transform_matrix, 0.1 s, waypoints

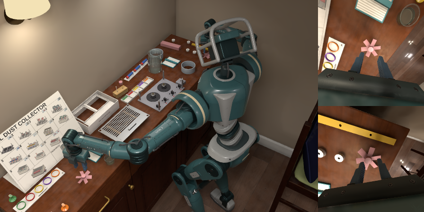R 513 -497 40, 0 0 -100, -75 -66 -1, 35. L 299 689 91, 1 0 -100, -89 -45 0, 39. Base. Camera -644 1026 1359, 53 -48 -70, -69 -72 -4
right matrix: 0.657 -0.754 0.005 0.513 -0.754 -0.657 0.004 -0.497 0.000 -0.006 -1.000 0.040; gripper: 0.035
left matrix: 0.447 -0.894 0.007 0.299 -0.894 -0.447 -0.003 0.689 0.006 -0.005 -1.000 0.091; gripper: 0.039
base: 0.000 0.000 0.000

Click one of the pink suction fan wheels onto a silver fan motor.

right matrix: 0.668 -0.744 0.001 0.521 -0.744 -0.668 0.007 -0.495 -0.004 -0.005 -1.000 0.039
left matrix: 0.440 -0.898 0.006 0.300 -0.898 -0.440 -0.008 0.689 0.010 -0.002 -1.000 0.092
